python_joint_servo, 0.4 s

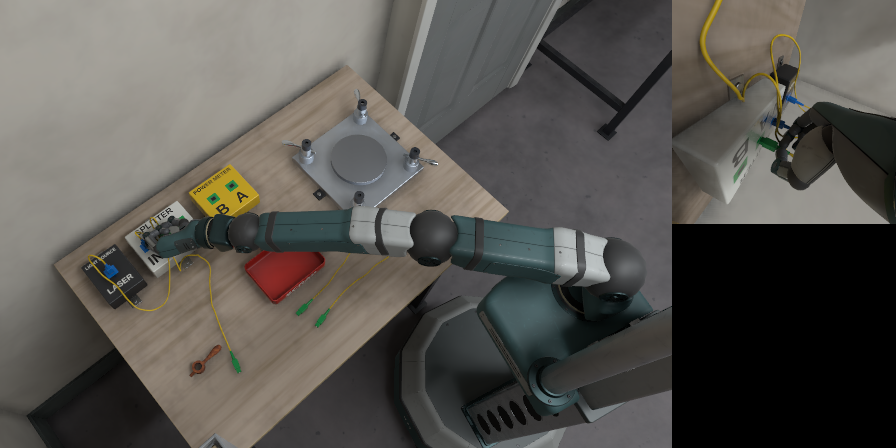R joints -56 80 32 -2 -74, 586 724 72, 87 25 -43, -28 96 0, 0, tips 18 37 107, 19 52 109, 7 43 74. Torso joints 570. Base. Camera -10 668 1199, 35 -24 -91, -45 -89 6
arm.servo_j([-0.975, 1.396, 0.560, -0.034, -1.293])
arm.gripper.move(0.000)
arm.move_thumb(0.018, 0.037, 0.107)
arm.move_index(0.019, 0.052, 0.109)
arm.move_middle(0.007, 0.043, 0.074)
torso.move(0.570)
base.move(0.000, 0.000, 0.000)

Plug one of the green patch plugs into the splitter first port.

arm.servo_j([-0.975, 1.399, 0.555, -0.032, -1.293])
arm.move_thumb(0.018, 0.043, 0.103)
arm.move_index(0.021, 0.045, 0.104)
arm.move_middle(0.007, 0.044, 0.069)
